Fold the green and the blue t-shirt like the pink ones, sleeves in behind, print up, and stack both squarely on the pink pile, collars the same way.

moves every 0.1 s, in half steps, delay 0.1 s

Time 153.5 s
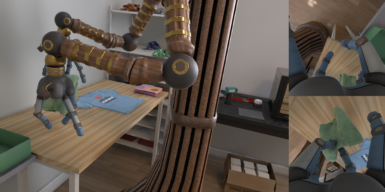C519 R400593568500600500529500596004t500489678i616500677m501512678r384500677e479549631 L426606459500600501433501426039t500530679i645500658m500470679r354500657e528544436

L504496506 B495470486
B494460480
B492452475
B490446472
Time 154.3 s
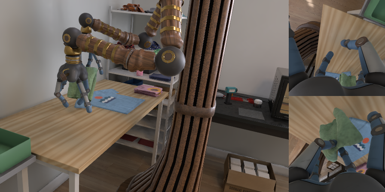C519 R417593627500600500542500591004t500489678i616500677m501512678r384500677e503549674 L427606516501600500423501436039t500530679i645500658m500470679r354500657e525544475

B489440468
B490445471
B492452475
B494460479
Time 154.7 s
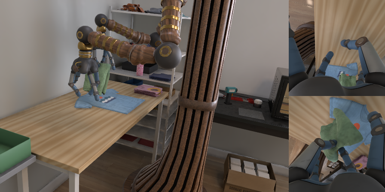C519 R433593664500600500551500586004t500489678i616500677m502512678r384500677e523549703 L432606552500600500417500444039t500530679i645500658m500470679r354500657e525544502

B495469484
B497480490
B499491495
hold
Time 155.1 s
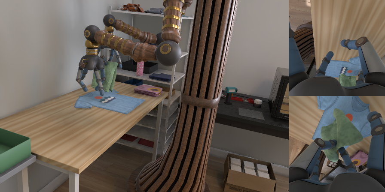C519 R441593680499600500554501584004t500489678i616500677m502512678r384500677e534549717 L436605569500600500415500447039t500530679i645500658m500470679r354500657e526544517

hold
hold
hold
hold
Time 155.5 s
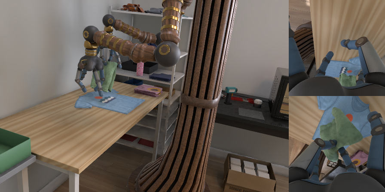C519 R440593679500600500554500584004t500489678i616500677m502512678r384500677e534549718 L435606567501600501415501447039t500530679i645500658m500470679r354500657e526544518

hold
hold
hold
hold
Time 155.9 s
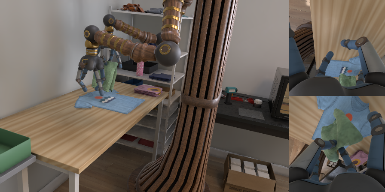C519 R441593680500600500554500584004t500489678i616500677m502512678r384500677e535549718 L435606568500600500415501447039t500530679i645500658m500470679r354500657e526544518

hold
hold
hold
hold
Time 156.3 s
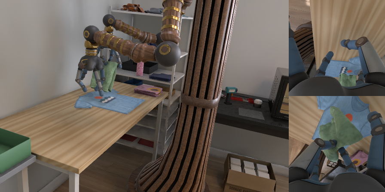C519 R441593679500600500554500584004t500489678i616500677m502512678r384500677e534549718 L435606568501600500415501447039t500530679i645500658m500470679r354500657e526544518

hold
hold
hold
hold
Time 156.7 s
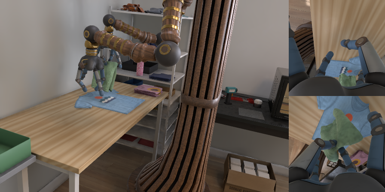C519 R441593679500600500554500584004t500489678i616500677m502512678r384500677e535549718 L435606568500600500415501447039t500530679i645500658m500470679r354500657e526544518

hold
hold
hold
hold
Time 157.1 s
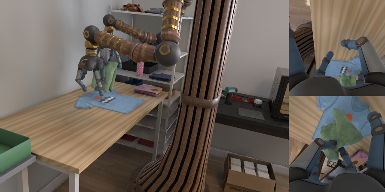C519 R441593679500600500554500584004t500489678i616500677m502512678r384500677e535549718 L435606568501600500415501447039t500530679i645500658m500470679r354500657e526544518

hold
hold
hold
hold
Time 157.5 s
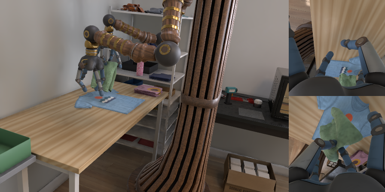C519 R441593679500600500554500584004t500489678i616500677m502512678r384500677e535549718 L435606568501600500415501447039t500530679i645500658m500470679r354500657e526544518

R508498510500494500500 L502498510
R514498520502486500500 L502498520
R518498526502484502500 L502498526500502500500
R518498528502484502500 L502498526
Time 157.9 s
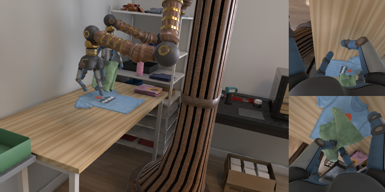C519 R442593682499600501548499587004t500489678i616500677m502512678r384500677e536549718 L435606571501600501415501448039t500530679i645500658m500470679r354500657e526544519

R518498530502482500500 L500498528
R520498530504480500500e516498518 L500498530500502500500
R522498532504480500500e518498520 L500498530
R522498534502480500500e520500518 L500498532500502502500
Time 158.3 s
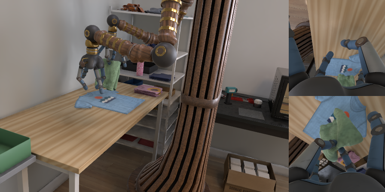C519 R446593689498600503535498593004t500489678i616500677m501512678r384500677e541550721 L435606577501600500414501449039t500530679i645500658m500470679r354500657e523546522

R522500536502478500500e522500518 L502498534
R522498536504478500500e522498520 L502498534500502500500
R524498538504476500500e524496522 L502498536
R524498538504476500500e526496526 L502498538500502500500
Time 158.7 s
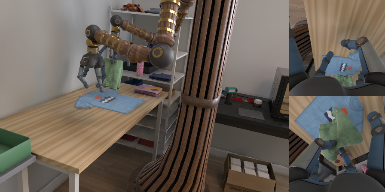C519 R449593695497600504521496598004t500489678i616500677m500512678r384500677e547550724 L434606583501600500414501450039t500530679i645500658m500470679r354500657e520548526

R525498540504476500500e526494530 L502498538
R525498540502474500500 L502498538498502502500
R525498540502474500500 L502498538
R525498540504474500500 L502498538500502500500
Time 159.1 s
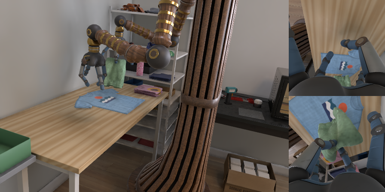C519 R454593704495600506502494600004t500489678i616500677m500512678r384500677e554549730 L434606591500600500413500451039t500530679i645500658m500470679r354500657e518550531

R525498540504474500500 L502498538
R525500540504474500500e527480546 L504498540500504500500
R525500540502474500500e529478550 L506498540
R527498542502474500500 L506498540500502502500
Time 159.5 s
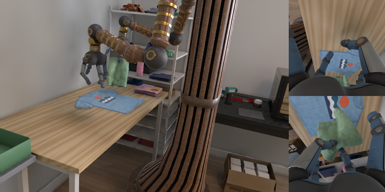C519 R460593714493599508479491597004t500489678i616500677m499512678r384500677e561546739 L434606601501600500412500453039t500530679i645500658m500470679r354500657e515552538

R527498542504474500500 L506500538500502502500
R527498540504472500500 L506500540
R526498538502472500500 L506498540502502500500
R525500540502474500500 L506498538
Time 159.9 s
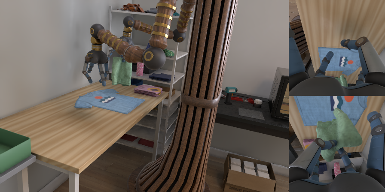C519 R465593724491599509459488590004t500489678i616500677m498512678r384500677e569541749 L435606610500600500411500454039t500530679i645500658m500470679r354500657e514554544

R528500538504474502500 L508500538500502500500
R528498538504474502500e533464542 L510500536
R526498538502474500500e529462542 L510498536500504502500
R526498536502476500500e530464536 L508498534
